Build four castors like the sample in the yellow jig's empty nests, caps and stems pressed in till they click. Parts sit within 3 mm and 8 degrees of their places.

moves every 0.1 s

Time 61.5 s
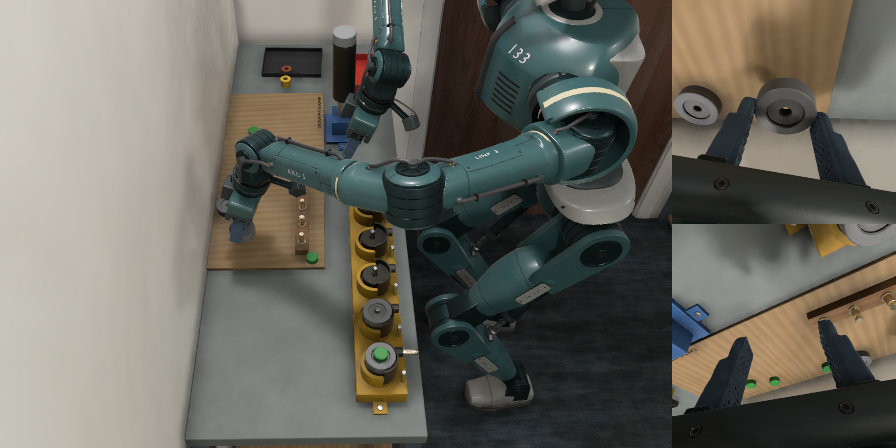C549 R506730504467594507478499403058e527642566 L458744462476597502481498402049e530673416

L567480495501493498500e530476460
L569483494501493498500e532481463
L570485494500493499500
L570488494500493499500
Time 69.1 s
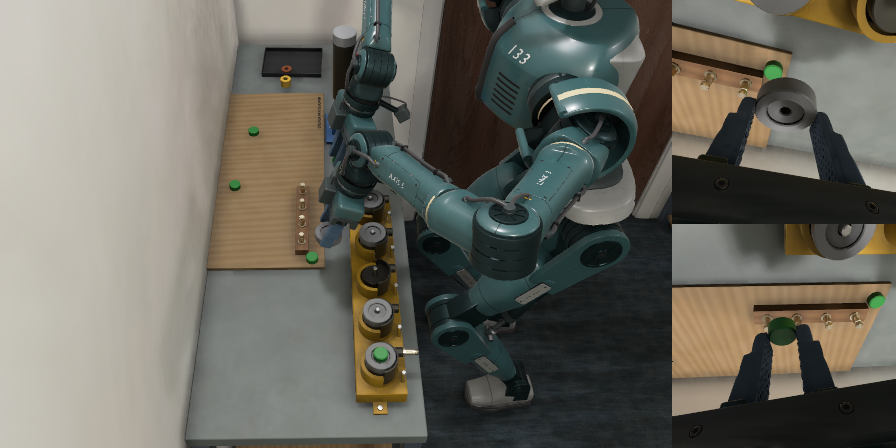C549 R503728490469595494521501402023e526644561 L499734449466594498502498400048e558666389

R540515468499517502500e509499452 L544499468500500500500
R530518476499514501500e508504461 L540502470
R515516487499508500500 L530505478
R506512495 L519508485
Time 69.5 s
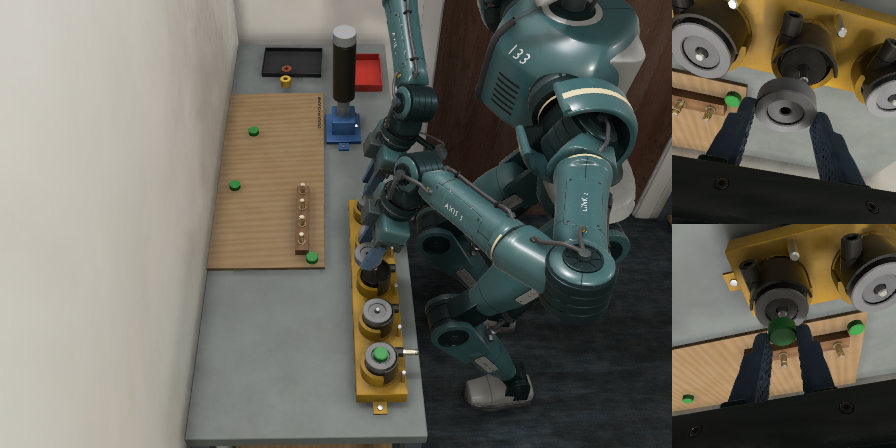C549 R516734480466594500502500400023e530645545 L516735437466594499502499400048e580673379

R500505500499500500500 L509506493
hold
hold
hold
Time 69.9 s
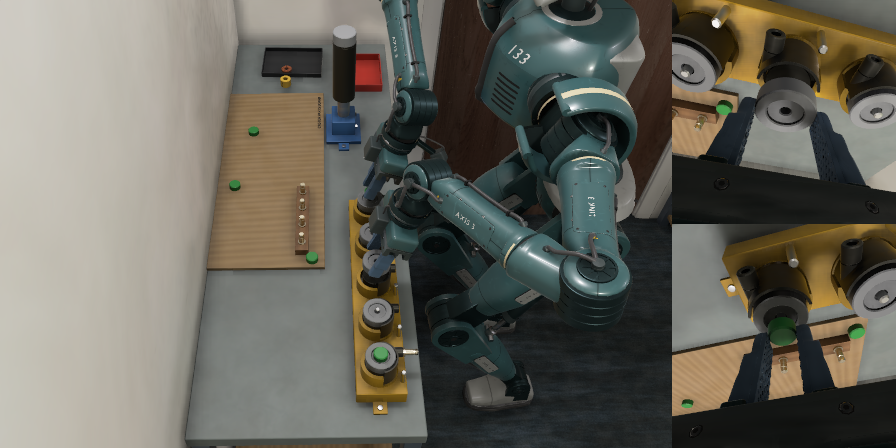C549 R516736480466594499502499400023e529646545 L518736436466594498502499400048e583675378

R499502500500500501500 L499502500
R499504500 L498505500
L499508500
R500502500 L500510500
